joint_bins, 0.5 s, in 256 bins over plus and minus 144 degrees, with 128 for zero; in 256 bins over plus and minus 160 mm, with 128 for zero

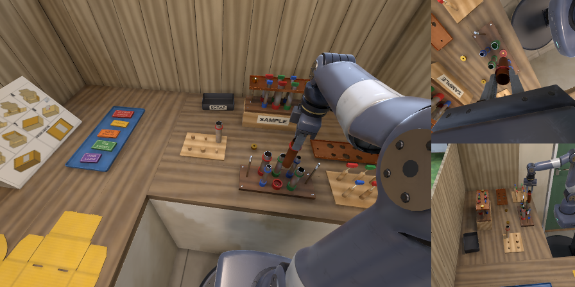R joints 2 13 88 0 80 -79, 435 -14 283, 0 0 -100, -97 23 0, 28. Torso joints 518. Base. Camera 18 167 702, 66 11 -74, 17 -99 0

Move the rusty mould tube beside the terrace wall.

117 128 128 128 128 139 47 128 128 128 128
